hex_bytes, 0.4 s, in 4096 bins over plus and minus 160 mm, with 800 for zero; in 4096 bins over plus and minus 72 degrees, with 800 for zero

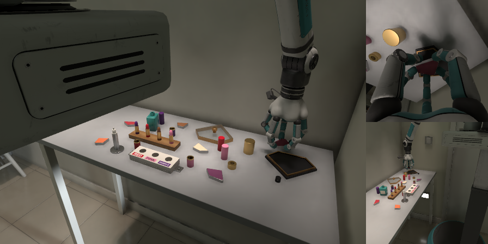R 302 385 609, 0 100 0, 76 0 -65, 41, tips 0 -28 145, 30 -10 146, 18 24 146, -17 23 146, -29 -11 146. Base. Camera 454, -1 46 89, 100 1 0

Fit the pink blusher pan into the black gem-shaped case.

83C8038B58088048A7D51800800800800800800800800800800800800800800800800800800
